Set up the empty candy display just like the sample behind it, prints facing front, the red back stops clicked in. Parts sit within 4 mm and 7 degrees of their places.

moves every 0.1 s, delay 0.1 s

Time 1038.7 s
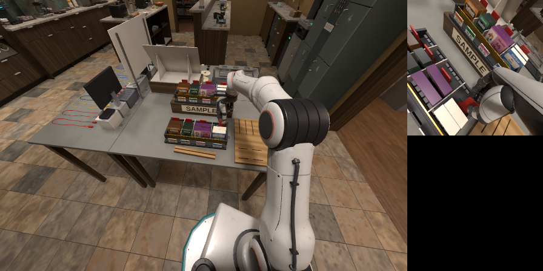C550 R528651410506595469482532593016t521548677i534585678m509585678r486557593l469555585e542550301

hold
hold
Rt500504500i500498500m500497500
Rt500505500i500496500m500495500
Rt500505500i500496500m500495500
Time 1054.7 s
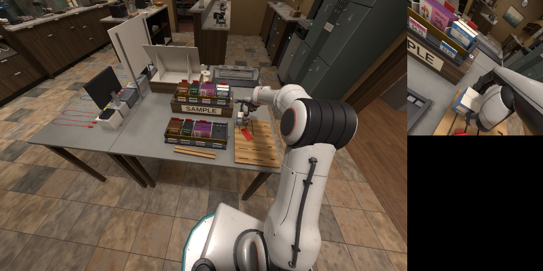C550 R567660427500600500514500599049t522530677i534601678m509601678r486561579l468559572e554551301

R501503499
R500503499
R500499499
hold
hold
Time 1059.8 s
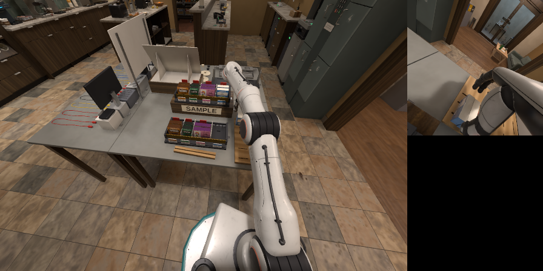C550 R568648430500600501599500487098t521506677i534626679m509626678r486557594l470555584e540581325

hold
hold
hold
hold
R500504499
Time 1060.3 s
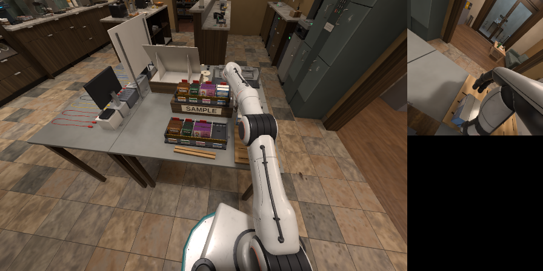C550 R568648429500600501599500487098t521506677i534626679m509626678r486557594l470555584e540581325

R499509499499501500500
R499514499
R500515499
R501513498
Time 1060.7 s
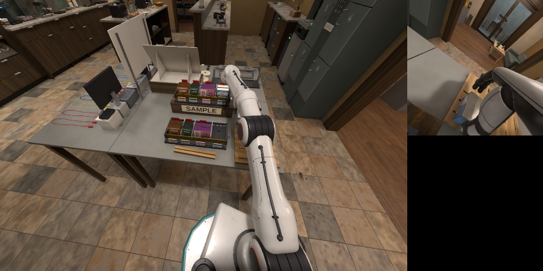C550 R567654429500600499599499486098t521506677i534626679m509626678r486557594l470555584e540584326

R501508498
R500503498
R500500499
hold
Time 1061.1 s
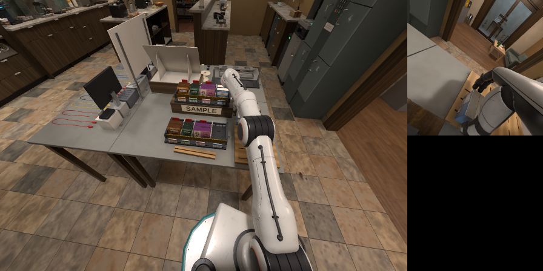C550 R567657429500600500599500486098t521506677i534626679m509626678r486557594l470555584e540584326

hold
Rt500501500m500497500
Rt500503500i500498500m500495500
Rm500495500
Rt500503500i500497500m500495500
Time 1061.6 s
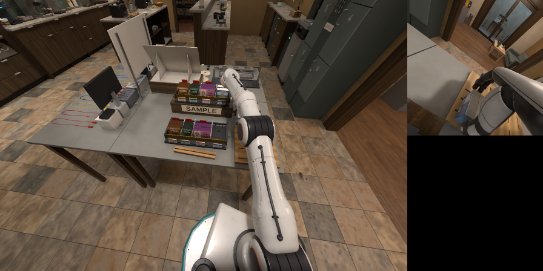C550 R567657429500600500599500486093t522509677i534625679m509622678r486557594l470555584e540584326

Rt500503500m500495500
Rt500503500i500497500m500495500
Rt500503500m500495500
Rt500503500i500497500m500495500
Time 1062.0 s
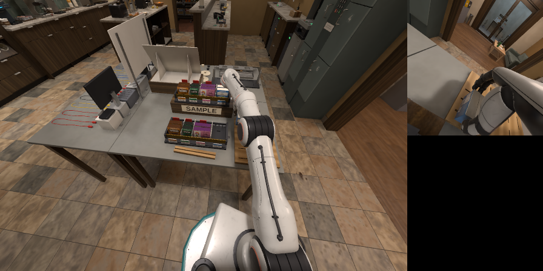C550 R567657429500600500599500486086t522512677i534622679m509616678r486557594l470555584e540584326

Rt500503500i500497500m500501500
Rt500503500i500497500m500502500
Rt500499500i500497500
Ri500496500
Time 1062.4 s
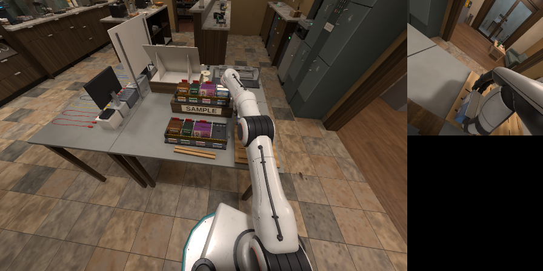C550 R567657429500600500599500486082t522514677i534618679m509617678r486557594l470555584e540584326

hold
Ri500496500
Ri500495500
hold
Rt500503500i500499500m500498500
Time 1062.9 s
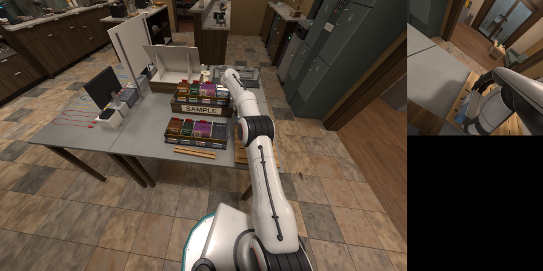C550 R567657429500600500599500486082t522512677i534613679m509617678r486557594l470555584e540584326

Rt500512499i499496499m500494499r500501497l500501498
Rt501519498i499492498m500491498r500500496l501501496
Rt501520498i499490498m500491498r500500496
Rt501520498i499486498m500489498r500500496l501501496
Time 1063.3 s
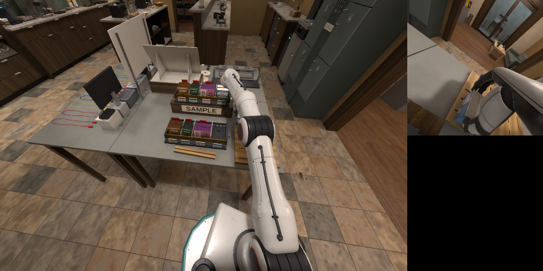C550 R567657429500600499599500486077t521516676i534613678m509614677r486557591l470556582e540584326

Rt501520498i499486499r500500496l501501497
Rr500500496l501501497
Rt501521498r500501496l500501497
hold
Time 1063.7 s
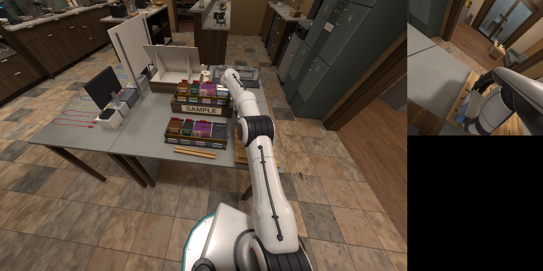C550 R567657429500600499599500486076t521515676i534612678m509613677r486557586l470557578e540584326

R502497498r500501496l500501497
R507494498500501500500
R513492498500502500500t502521498r499501497l500501497
R523493497
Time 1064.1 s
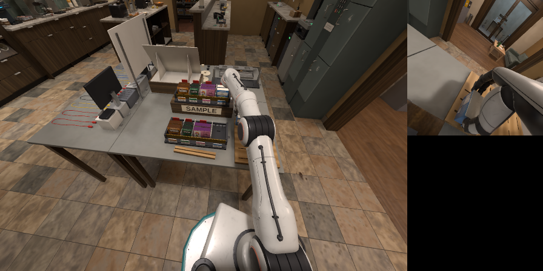C550 R569655429501600499599499485076t521515676i534612678m509613677r486558582l470559574e541584326

R530494495r499502498
R533496492
R532498491
R529501491500499500500r500502499
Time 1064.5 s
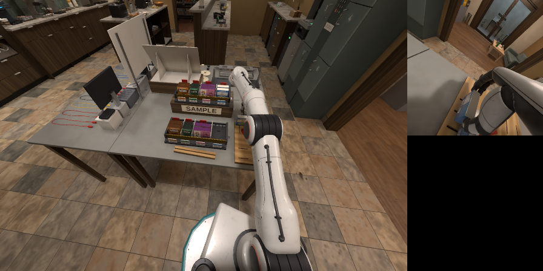C550 R582654427500600499599500484076t521515676i534612678m509613677r485560580l469559573e547580324

R526503491
R519504493
R512505495
R505503497
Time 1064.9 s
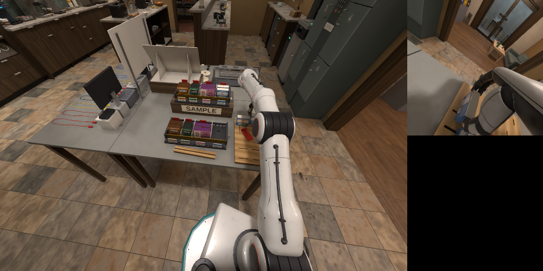C550 R591656425500600499599500485076t521515677i534612678m509613677r486561580l469559572e551577323

hold
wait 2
R501499499t501511499i499494499m500495499
Rt501500500i500499500m500499500
Rt500499500i500501500m500501500
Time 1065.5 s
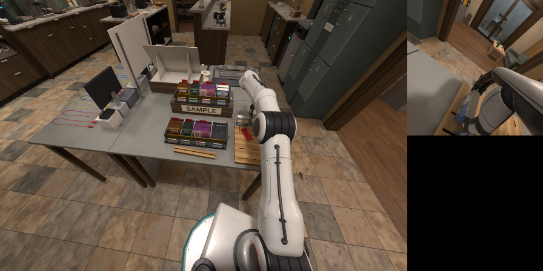C550 R592657424500600499599499485078t522513676i534612678m509613678r486561580l469559572e551577323

Rt500499500i500502500m500502500
Rt500499500i500502500m500503500
Rt500498500i500503500m500503500
Rt500497500i500507500m500506500r500497504l501498503
Ri500506500r500496505l501496505
Rt500499500r500497510l501497508
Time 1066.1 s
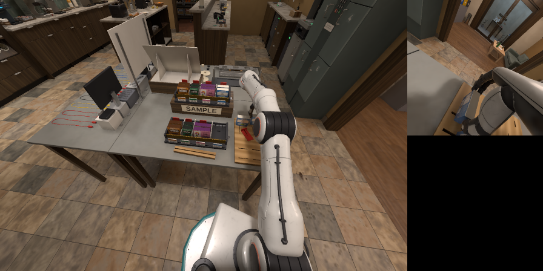C550 R592657424500600499599499485087t522510676i534619678m509619678r486559582l469558574e551577323

Rl500499504
R500496499r500500506l500500503
R500490499r500500503l501500502
R500485499r500500503l501499503
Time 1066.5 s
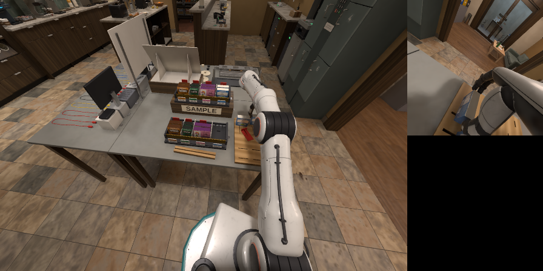C550 R592656424500600499599499485089t522510676i534621678m509621677r486557591l469556580e551576323

R501483499l501500503
R501486499t500501500r500500502
Rt500502500l500500502
R500499498
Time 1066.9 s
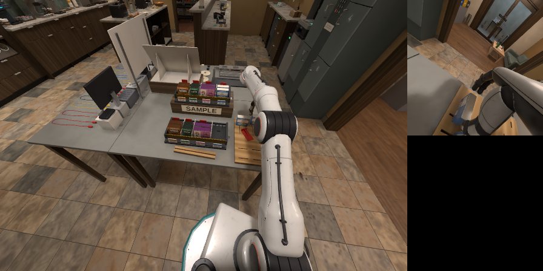C550 R592650425501600499599499485089t522510676i534621678m509621677r486557594l470555583e551576322

Rl500500501
hold
R500494499t499506500i500494500m500495500
R500486499t499512500i500489500m500489500
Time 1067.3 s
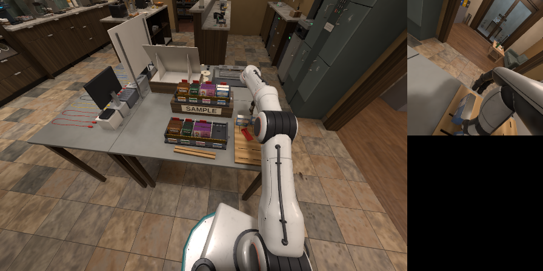C550 R592650424500600499599499485088t522512676i534621678m509621677r486557594l469555585e551576322

R501480499500495500500t500512500i500488500m500488500
R501479498500485500500t500511500i500488500m500488500
R501483498501475501500t500510500i500489500m500489500
R500490498501467501500t500509500i500495500m500496500
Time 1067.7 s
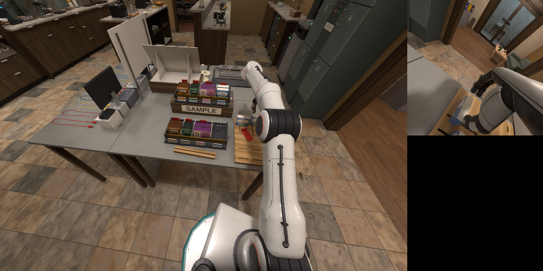C550 R592643424501600499600499501059t521526677i534606678m509606678r486557594l469555585e551565315

R500497499501464501500t500502500i500496500m500495500
R499501499501463501500t500502500
R500502498502462501500m500499500
R500502498502462501500t501508499i499495499m499497499r500500497l501501498
